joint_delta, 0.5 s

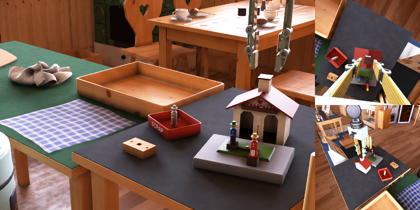R joints 5 26 99 0 55 -54, 763 -66 206, 0 0 -100, 75 -66 0, 48. Torso joints 38. Base. Camera 167 -1098 517, 28 90 -35, 96 -29 0

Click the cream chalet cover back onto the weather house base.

R501504507502487498500
